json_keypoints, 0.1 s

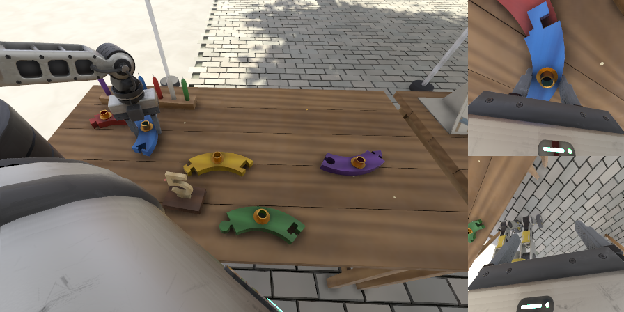R 306 -351 287, 0 0 -100, 0 -100 0, 110. L 285 509 34, 0 0 -100, 81 -58 0, 50. Base. Head 37 52. Camera 100 46 456, 49 38 -79, 61 -80 0
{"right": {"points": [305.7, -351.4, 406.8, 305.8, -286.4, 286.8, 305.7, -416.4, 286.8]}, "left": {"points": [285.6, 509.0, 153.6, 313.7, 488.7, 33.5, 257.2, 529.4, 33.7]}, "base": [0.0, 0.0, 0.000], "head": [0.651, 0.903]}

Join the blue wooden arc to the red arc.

{"right": {"points": [305.7, -351.5, 406.7, 305.8, -286.5, 286.7, 305.6, -416.5, 286.7]}, "left": {"points": [285.5, 508.9, 145.6, 309.6, 491.6, 25.6, 261.2, 526.4, 25.6]}, "base": [-0.2, 0.0, 0.000]}
